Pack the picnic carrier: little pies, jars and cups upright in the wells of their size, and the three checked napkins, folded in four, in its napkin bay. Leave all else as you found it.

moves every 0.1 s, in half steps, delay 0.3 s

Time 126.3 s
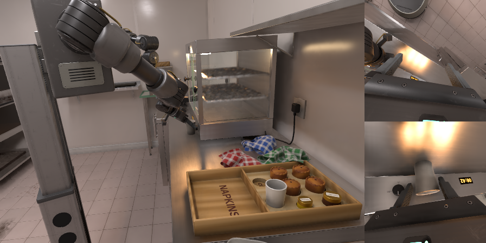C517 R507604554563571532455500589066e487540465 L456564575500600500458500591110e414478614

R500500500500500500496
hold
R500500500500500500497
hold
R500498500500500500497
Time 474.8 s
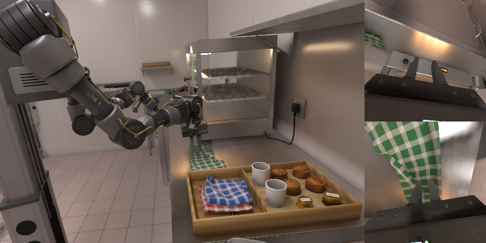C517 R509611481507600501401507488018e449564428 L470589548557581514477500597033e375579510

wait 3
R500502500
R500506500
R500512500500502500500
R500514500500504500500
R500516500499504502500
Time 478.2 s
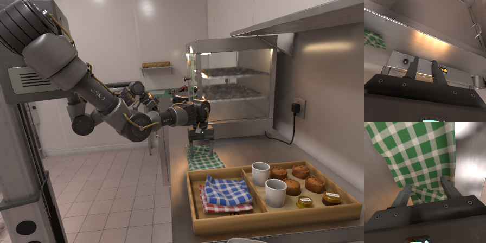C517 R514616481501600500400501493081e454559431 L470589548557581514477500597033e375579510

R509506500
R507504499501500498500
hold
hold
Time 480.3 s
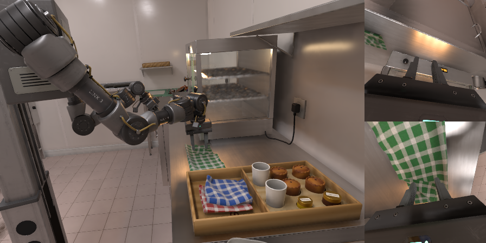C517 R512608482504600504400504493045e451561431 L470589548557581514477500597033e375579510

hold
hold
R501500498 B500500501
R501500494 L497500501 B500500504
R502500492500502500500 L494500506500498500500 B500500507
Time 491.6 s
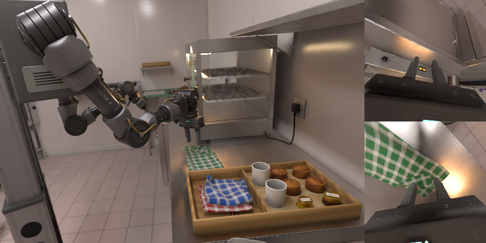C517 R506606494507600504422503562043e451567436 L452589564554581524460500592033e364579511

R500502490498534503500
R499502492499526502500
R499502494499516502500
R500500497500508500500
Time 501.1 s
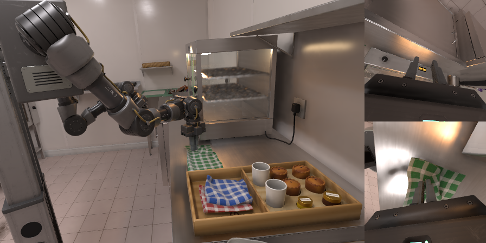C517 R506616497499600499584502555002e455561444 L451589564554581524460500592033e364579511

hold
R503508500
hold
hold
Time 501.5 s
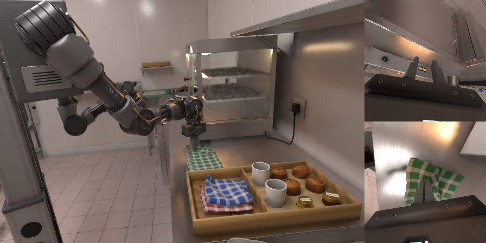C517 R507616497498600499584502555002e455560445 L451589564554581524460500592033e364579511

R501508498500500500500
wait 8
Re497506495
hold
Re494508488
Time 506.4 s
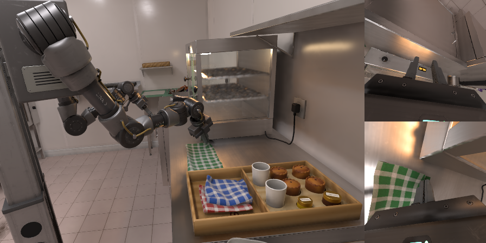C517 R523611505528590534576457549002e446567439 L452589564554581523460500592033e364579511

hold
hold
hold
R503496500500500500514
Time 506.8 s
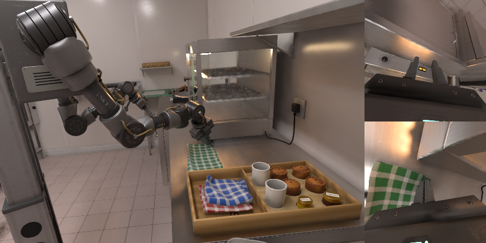C517 R525613506530588536575455548002e446567440 L452589564554581523460500592033e364579511

R506494502
hold
R502498501
hold
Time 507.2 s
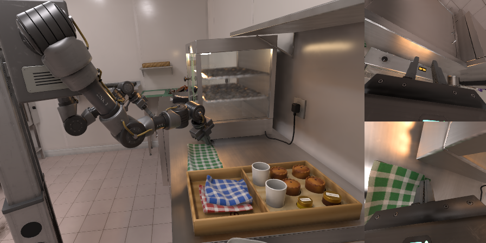C517 R525613507531588536575454548002e446567440 L451589564554581524460500592033e364579511

hold
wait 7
R497494495
R493488492500500500503
R490480487
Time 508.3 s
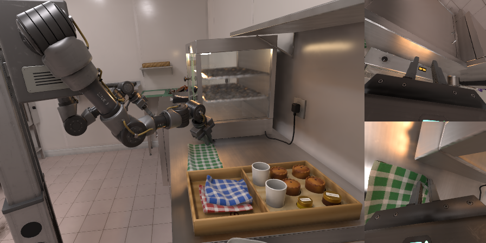C517 R526613507531588536575454548016e447566440 L451589564554581523460500592033e364579511

R488474483500498500505
R487472482
R485476480496494499504
R482482481487486500500
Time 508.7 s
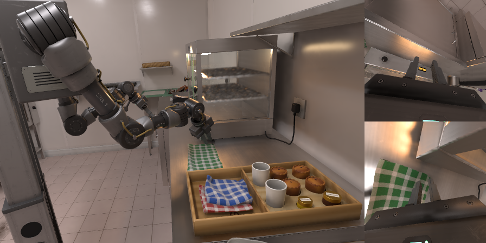C517 R524610505531588536575454548021e446567439 L451589564554581523460500592033e364579511

R481484479480476499504
R478486480476472498500
R476488478476472498503
R476486478476472498500
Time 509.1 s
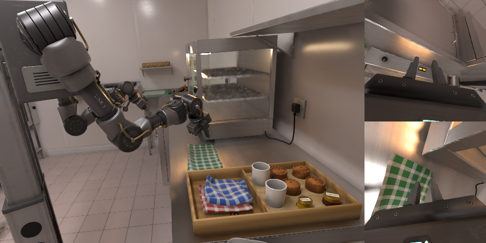C517 R521605501529590533571457556029e444569436 L451589564554581523460500592033e364579511

R478486480476472498504
R478488480478474498500
R479492481478472498503
R483494486483470499500
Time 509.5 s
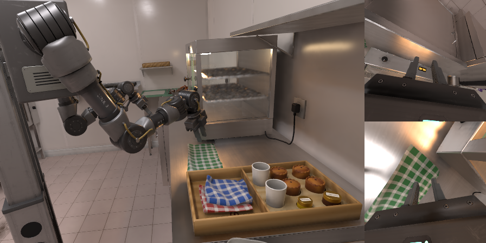C517 R517603497525594524559466573032e448569432 L452589564554581523460500592033e364579511

R486496492487466500504
R489498494490466503500
R491498495492466501503
R491500495492466501500
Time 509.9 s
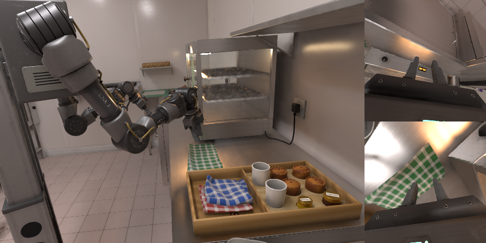C517 R512600493522596514539478589043e450569430 L452589564554581523460500592033e364579511

R491500495493464499504
R491500495493464499500
R491500495492466501503
R493500497492466501500
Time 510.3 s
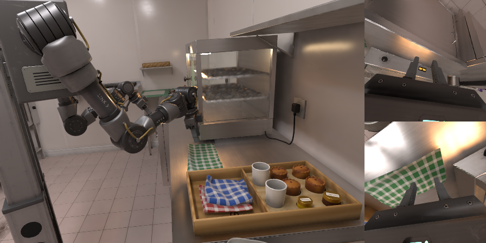C517 R510600492518597513518483597046e449569431 L451589564554581523460500592033e364579511

R493500497492464501504
R491502495492464501500
R491502495494466501500
R493500497494472501500
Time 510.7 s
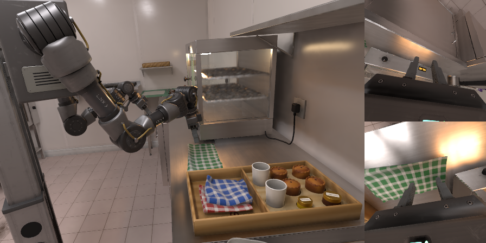C517 R509600491515598512490489599057e447569433 L451589564554581523460500592033e364579511

R495500496494480501500
R498500499497490500500
hold
R500500500
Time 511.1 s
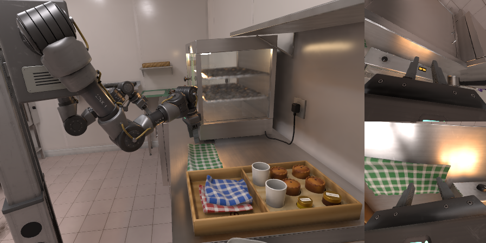C517 R507600491512599510468494595057e446569435 L451589564554581524460500592033e364579511

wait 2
B500500496
B500500484
B500500467
R501500496 L502500497 B500500451
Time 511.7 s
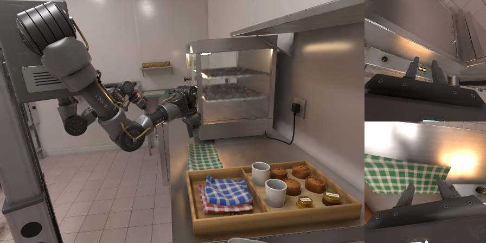C517 R507601490511599510466494594057e446569436 L451589564554581523460500592033e364579511

R502500494 L504500495 B500500440
R502500494 B500500436
L501498498 B500500437
B500500442
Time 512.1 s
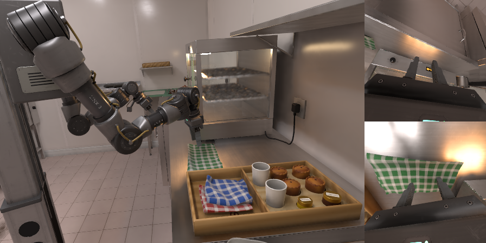C517 R510601478512599509474495597057e445569429 L461589556556581518469500595033e370579511

B500500451
L499500502 B500500467
R501500503 B500500484
R501500504 L497500503
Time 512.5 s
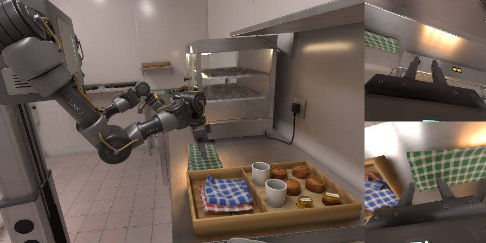C517 R513601450513599506493494600057e439569415 L481589536558581507488500599033e382579511

hold
hold
L500500500
hold
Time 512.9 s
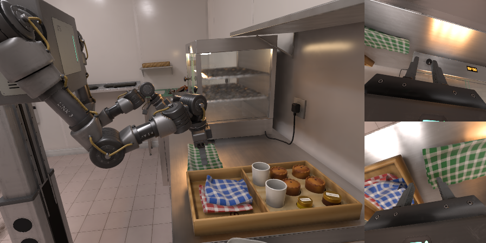C517 R513601441514599506500494600057e437569410 L486589528559581504494500600033e386579510

hold
hold
hold
hold
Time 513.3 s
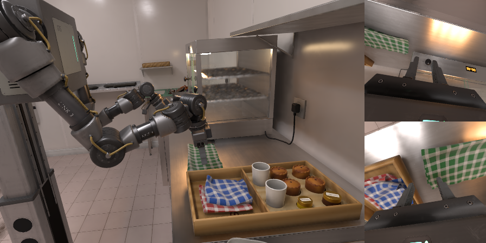C517 R513601441514599506499494600057e437569410 L485589529559581504494500600033e386579509

hold
hold
hold
hold
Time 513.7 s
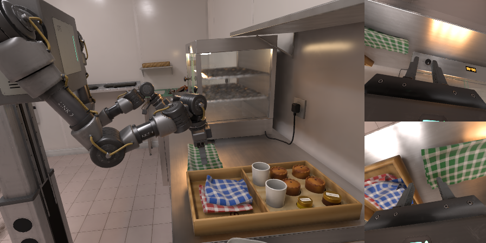C517 R513601441514599506499494600057e437569410 L485589529559581504494500600033e386579509

R500510506499500504500
R498520512497502508500
R497534520498502512500
R498542525497502516500
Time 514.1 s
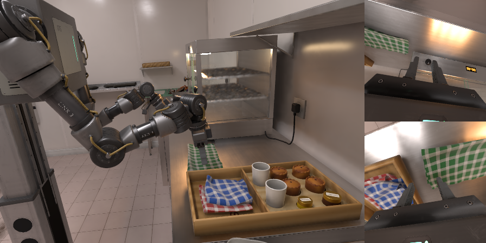C517 R513601441514599506499494600057e437569410 L485589529559581504494500600033e386579509

R499544527497502516500
R499538523498502512500
R498530512
R499522504499500502500
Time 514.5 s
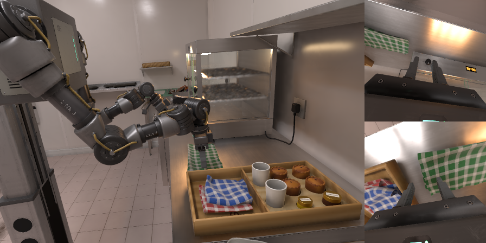C517 R512607445506600504501496600057e440567412 L485589529559581504494500600033e386579509

R500520500
R500518500
R500516500
R500512500
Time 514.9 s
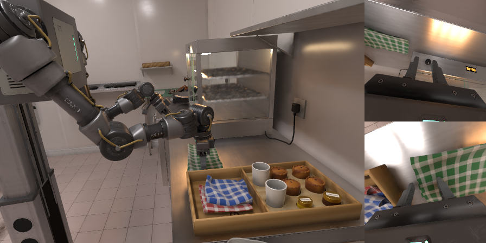C517 R512613448500600502502498600057e443565413 L485589529559581504494500600033e385579509

hold
hold
hold
hold
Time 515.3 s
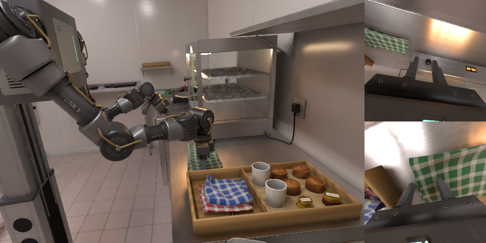C517 R512617448500600502502498600057e443565412 L485589529559581504494500600033e386579509

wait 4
R499506502500500500496
R501506504500500500491
R500506506
R499506508502500501489
R499506508
R500506506500500500494
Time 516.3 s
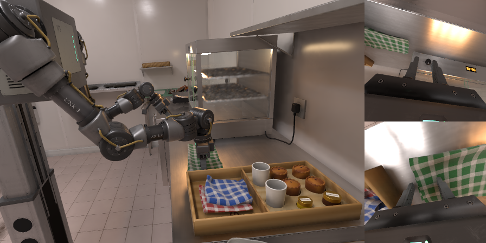C517 R512617448500600502502498600053e443565412 L485589529559581504494500600033e386579509

R499506510
R499506508502500501494
R499506508
R498506506502500501500
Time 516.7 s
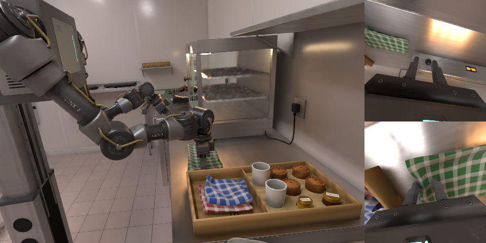C517 R512617450500600503502497600036e444564413 L485589529559581504494500600033e386579509

hold
R498506506
hold
hold
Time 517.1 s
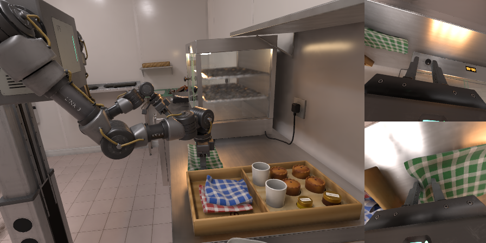C517 R512617451500600504502496600030e444564414 L485589529559581504494500600033e386579509

hold
hold
hold
hold
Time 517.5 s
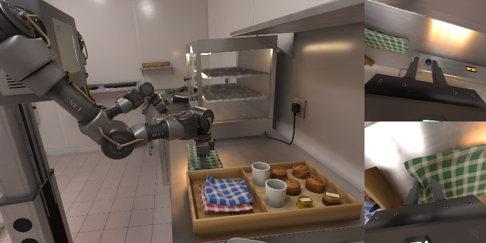C517 R512617451500600504502496600030e444564414 L485589529559581504494500600033e386579509

hold
R498506506502500501494
R499504510504500501490
R498504512504500501490
R499504510502500501490
R499506510
R498506512500500500490
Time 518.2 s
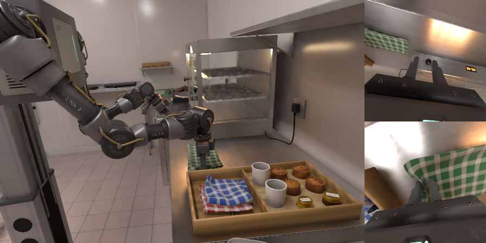C517 R512617452500600505502495600021e444564414 L485589529559581504494500600033e385579509

R500506513500500500491
R499506510502500501494
R500506506502500501494
R499506504
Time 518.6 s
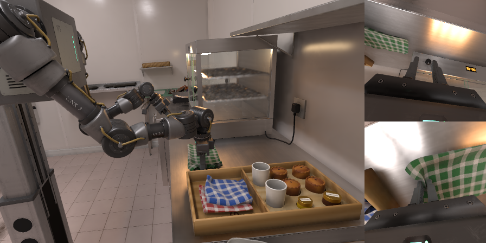C517 R512617454500600505502495600012e444563415 L485589529559581504494500600033e386579509

hold
R499506502
R499506502500500500490
hold
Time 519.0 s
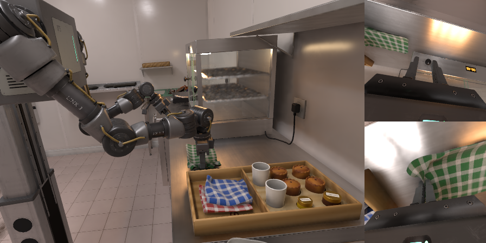C517 R512617455500600506502494600005e444563416 L485589529559581504494500600033e385579509

hold
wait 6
R499498496499500497500
R501488492498500495500
R502472488494500492500
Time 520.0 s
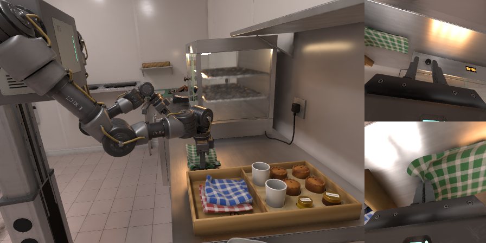C517 R512617455500600506502494600004e444563416 L485589529559581504494500600033e386579509

R503462486493500489500
R501458484494500487500
R502456482496500488500
R506454477496500486500
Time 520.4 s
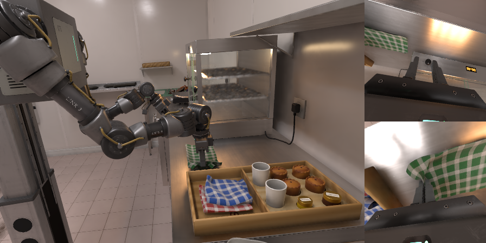C517 R513614454504600504502496600004e443564414 L485589529559581504494500600033e386579509

R508452471497500484500
R509450467499500485500
R510448463499500483500
R512448464499500483500
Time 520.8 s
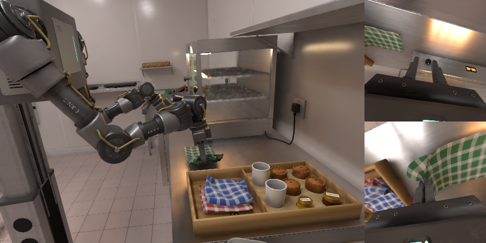C517 R514603449515599500501500600004e442566411 L485589529559581504494500600033e386579509

R510452465499500485500
R510460470498500487500
R507470479499500489500
R504484489
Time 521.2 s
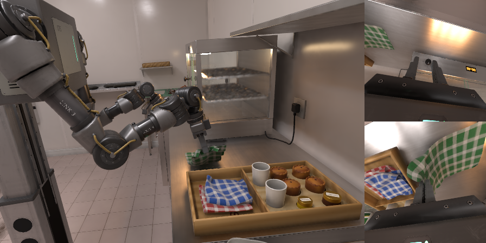C517 R516593442527596500501500600004e440568405 L485589529559581504494500600033e386579509

hold
hold
hold
R500498500
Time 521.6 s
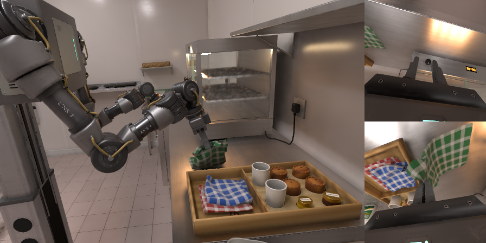C517 R517588438532595500501500600004e440569402 L485589529559581504494500600033e386579509

hold
hold
R500500500
hold
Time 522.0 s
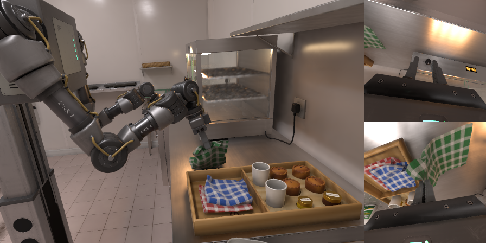C517 R517587438532595500501500600004e440569402 L485589529559581504494500600033e386579509

R502498494
R503496484501500498500
R503490472499500496500
R506486458
R509484450499500496500
R510484446499500496500
